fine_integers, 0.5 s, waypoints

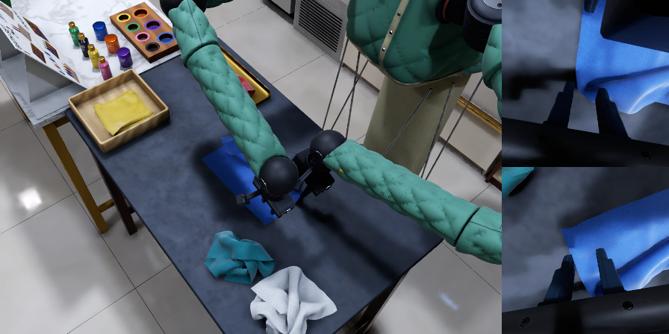R 624 201 63, -8 -23 -97, 9 -97 22, 29. L 525 198 62, 13 -21 -97, 6 -97 22, 29. Base. Camera 991 713 1104, -30 -50 -81, -86 51 0
62391,20054,6295,29082,1149,-1268,2876,52528,19777,6159,29177,1083,1781,2883,0,0,0

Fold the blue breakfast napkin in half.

64732,12512,10718,30454,-5414,-1048,2876,54504,20356,10239,30460,-5611,1355,2883,-3,8,11
